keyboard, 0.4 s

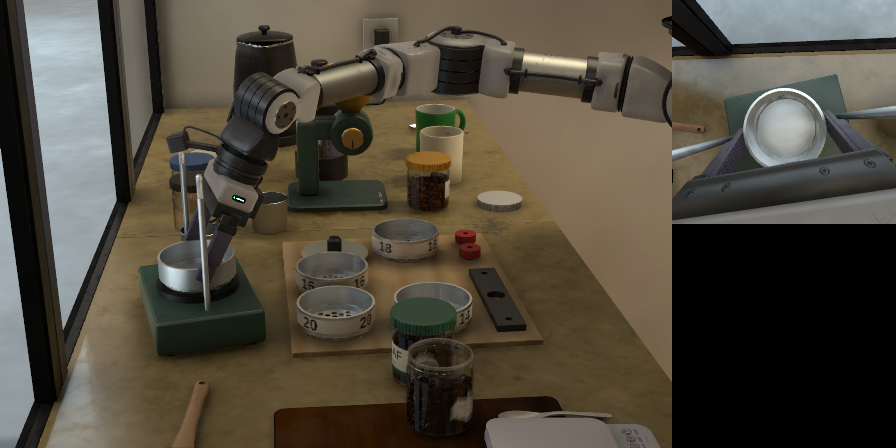R -192 528 1291, -44 89 -12, -28 -1 96, 101. Base. Camera 620, -1 35 94, 100 2 0

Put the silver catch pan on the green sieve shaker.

> f9 x10
